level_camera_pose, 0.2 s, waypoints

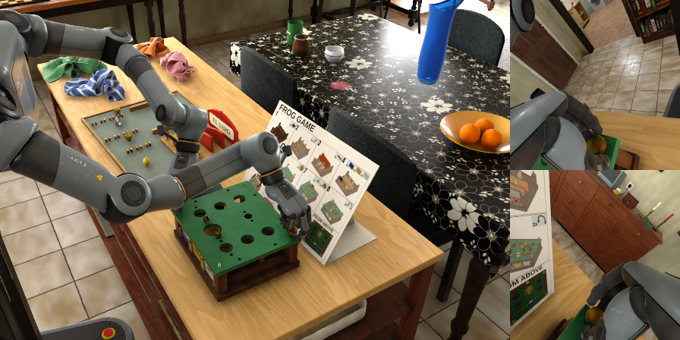R 91 853 948, -2 100 0, 68 1 -73, 27, tips 15 24 123, 25 68 125, 6 68 124, -13 42 57. L -210 852 1058, 0 100 0, 23 0 97, 27, tips 17 -25 123, 26 -69 124, 6 -68 124, -13 -42 57. Base. Camera 983, 0 58 82, 100 1 0
R523713487498600500568501427027t500500500i500500500m500500500r500500500 L448713514500600500523500597027t500500500i500500500m500500500r500500500 B500500500

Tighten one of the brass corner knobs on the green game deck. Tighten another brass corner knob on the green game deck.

R522713487498600500592501461032t501498500i500502500m500502500r500499505 L447713514500600500486500599032t500503500i500498500m500498500r500501505
